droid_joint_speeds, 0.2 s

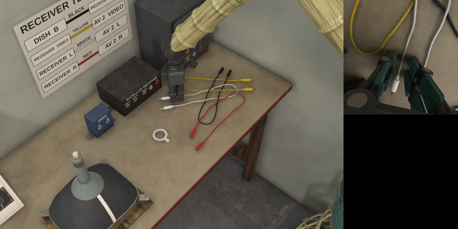R joints 137 9 -7 100 -4 -36 -32, 758 -355 18, 0 0 -100, -41 91 0, 26. Torso joints 439. Base. Camera 465 620 1119, 20 -61 -77, -96 -27 -3

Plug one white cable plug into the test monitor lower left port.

[0.00, 0.01, 0.00, 0.01, -0.01, 0.01, -0.02, 0.77, 0.000, 0.000, 0.000, 0.00]
